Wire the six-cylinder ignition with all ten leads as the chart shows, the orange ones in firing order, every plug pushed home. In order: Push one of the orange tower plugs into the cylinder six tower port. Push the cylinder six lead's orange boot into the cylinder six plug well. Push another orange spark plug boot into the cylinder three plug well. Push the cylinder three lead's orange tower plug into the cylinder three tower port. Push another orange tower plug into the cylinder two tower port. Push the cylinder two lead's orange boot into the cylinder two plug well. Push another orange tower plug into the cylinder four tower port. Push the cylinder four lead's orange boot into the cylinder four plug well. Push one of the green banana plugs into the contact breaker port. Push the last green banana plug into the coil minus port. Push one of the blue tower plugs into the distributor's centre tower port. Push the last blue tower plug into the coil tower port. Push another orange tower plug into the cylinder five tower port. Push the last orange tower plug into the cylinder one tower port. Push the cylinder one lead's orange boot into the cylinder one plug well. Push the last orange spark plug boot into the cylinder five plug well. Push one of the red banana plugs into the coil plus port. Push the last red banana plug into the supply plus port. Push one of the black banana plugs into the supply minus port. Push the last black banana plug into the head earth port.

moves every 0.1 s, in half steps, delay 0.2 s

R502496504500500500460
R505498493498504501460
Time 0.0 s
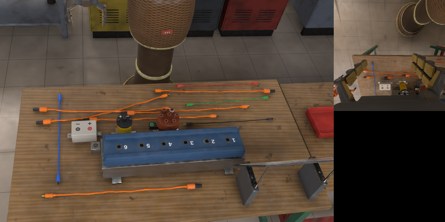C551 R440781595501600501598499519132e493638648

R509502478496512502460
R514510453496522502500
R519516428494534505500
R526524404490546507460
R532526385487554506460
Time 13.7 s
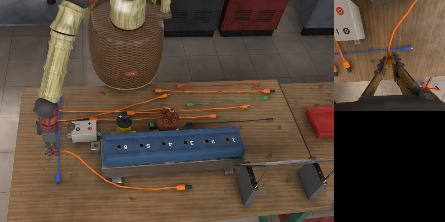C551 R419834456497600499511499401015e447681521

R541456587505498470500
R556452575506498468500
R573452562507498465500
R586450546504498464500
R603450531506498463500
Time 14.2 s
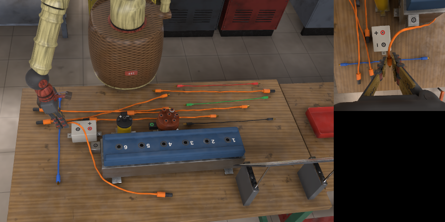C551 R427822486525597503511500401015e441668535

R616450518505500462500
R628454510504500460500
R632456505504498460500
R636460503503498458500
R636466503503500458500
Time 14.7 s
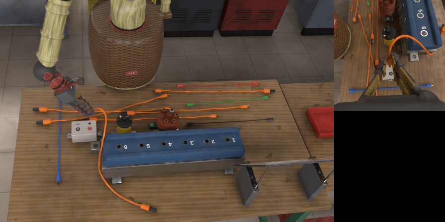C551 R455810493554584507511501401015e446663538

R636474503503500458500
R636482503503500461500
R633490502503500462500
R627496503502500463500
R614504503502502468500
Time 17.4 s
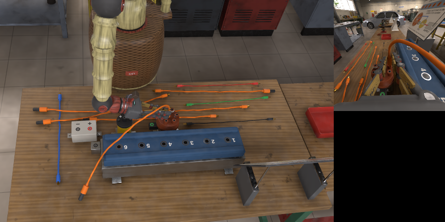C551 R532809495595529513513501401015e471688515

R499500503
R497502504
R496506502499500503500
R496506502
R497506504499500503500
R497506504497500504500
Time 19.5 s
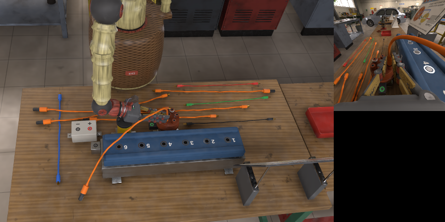C551 R531817496594532513514500401015e470694514

R501512502
R502510504
R502510504
R502512504
R502514504
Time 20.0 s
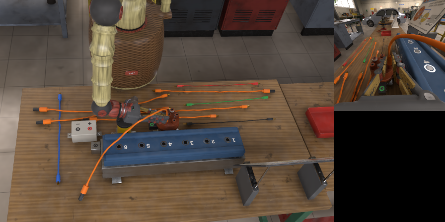C551 R531818496594531513514500401015e470695513

R501498502500500500500
R501498502499500503500
hold
hold
hold
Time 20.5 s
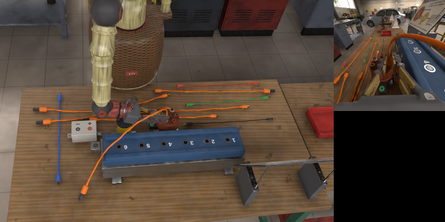C551 R531818495594531513514501401015e470695513

hold
R502496504499500503500
hold
hold
R499494503
hold
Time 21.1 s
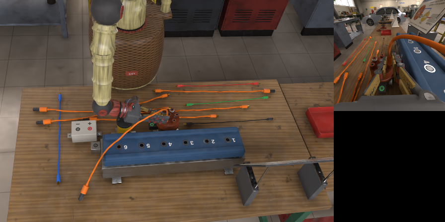C551 R531818496594533513514500401015e470694513

hold
R499496503
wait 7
R501496502500500500510
R499496503500500500508
hold
hold
hold
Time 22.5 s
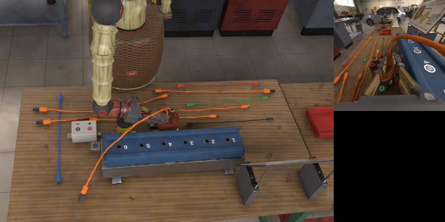C551 R531818496594533513514500401015e470694514

hold
R501498502
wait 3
R499496503
R494494501
R487492500
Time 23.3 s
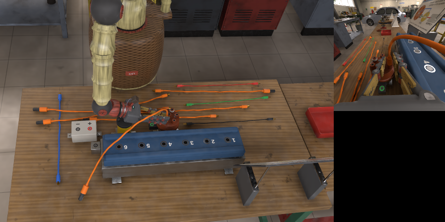C551 R531818496594533513514500401023e470694513

R476486501
R464480505500500500525
R449472510
R434464515
R419452516
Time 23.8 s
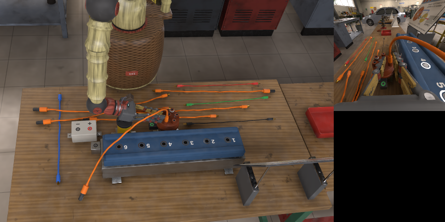C551 R525815496594533513513500401023e466692515

R409440510
R406430496
R407426480
R408430459497494504500
R411442444494490510500
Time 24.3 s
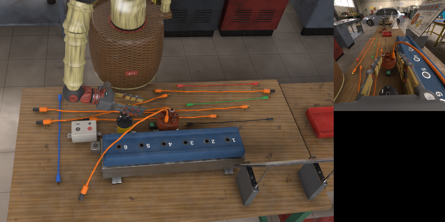C551 R501800497594533512513500401048e452681523

R415456429488482517500
R420472417485476523500
R426492405480470530500
R432510400473466536500
R439526396472466539500
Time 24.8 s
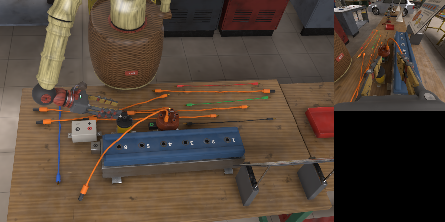C551 R477789478585547521528493404048e446675525

R446540397471466539500
R455552397471464539500
R460560399471466539500
R468570400471466539500
R471574403469466540500
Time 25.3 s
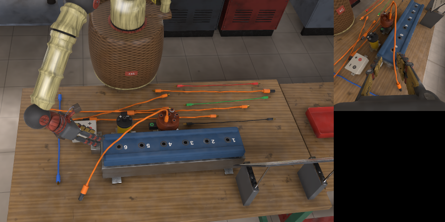C551 R461800449555578529561486422048e451684513

R475578405469466540500
R478580412471466539500
R486580428476472532500
R494574447479478526500
R498562470484484517500
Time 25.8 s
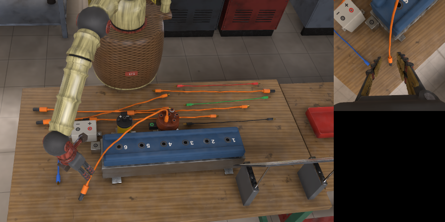C551 R454820426520596520584493445048e461701503

R502548490489492510500
R504530500494496505500
R506516504
R504508504
hold
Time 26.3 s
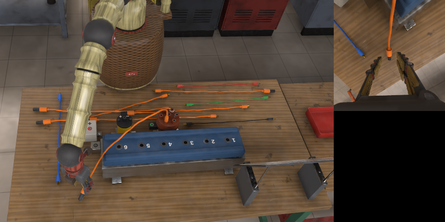C551 R452836418505599511590500457048e465711500

hold
hold
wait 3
R504494504
hold
hold
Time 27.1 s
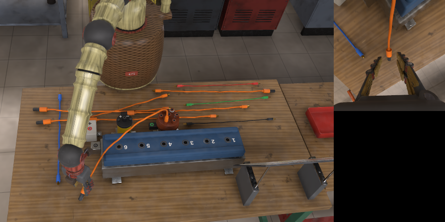C551 R453837418505599510590500457048e465711500

hold
R503500505500502500482
R502504508
R504510512498502501500
R505512513
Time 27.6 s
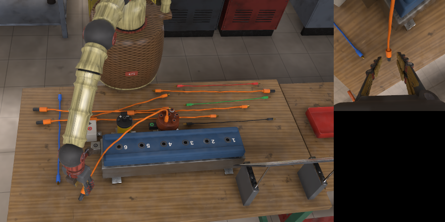C551 R453837419505599510590500456048e465711500

R507514514
R506514513
R506514513
R506514513
R505510511
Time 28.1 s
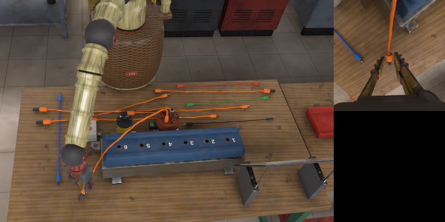C551 R454842421505599510590500456030e466712500

R504506509
hold
hold
R502496504500500500470
hold
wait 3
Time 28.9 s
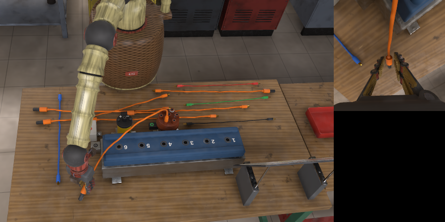C551 R455845423505599510590500456030e466713500

hold
hold
hold
hold
hold
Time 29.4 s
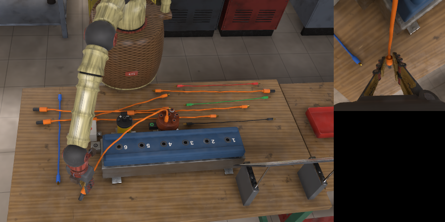C551 R455845423505599510590500456021e466713500

hold
hold
R502488504
R502478504
R502462504500502500500
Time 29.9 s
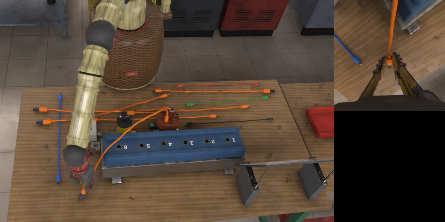C551 R455845423505599510590500456021e466713500

R502448508503504496500
R504428516509508491500
R504412525514514484500
R504396530521520476500
R502386535528526470500
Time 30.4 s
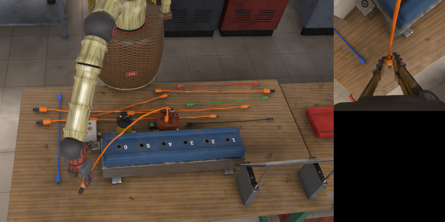C551 R455832425510599513587498451021e465705502

R504378538532528466500
R506378544533530463500
R518388549533532463500
R531406558533532463500
R550440564531530464500
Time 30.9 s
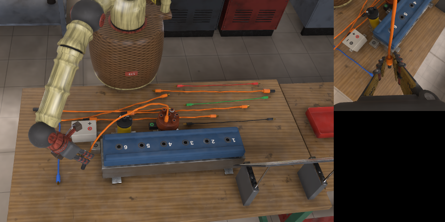C551 R456802435541586530570491429021e456696505

R565476566531528464500
R570512559528526466500
R570536550524524472500
R559544537517516480500
R547540528512510487500
